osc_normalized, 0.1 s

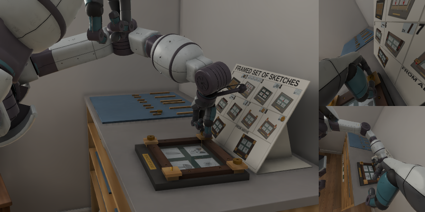R 342 -444 384, 0 0 -100, 71 71 0, 16, tips 24 32 133, 26 84 135, 8 55 93. L 747 -121 43, 0 1 -100, -16 -99 -1, 7, tips 24 -38 134, 26 -78 136, 9 -54 93. Base. Camera 167 -1109 427, 38 89 -24, 92 -39 0

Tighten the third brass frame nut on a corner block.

[0.000, 0.000, 0.000, 0.000, 0.000, 0.000, 0.72, 0.000, 0.000, 0.000, 0.000, 0.000, 0.000, 0.000, 0.000, 0.000, 0.003, -0.001, -0.003, 0.000, 0.000, 0.000, 0.87, 0.003, -0.023, -0.004, 0.007, 0.017, -0.005, 0.000, 0.000, -0.012, 0.000, 0.000, 0.000]
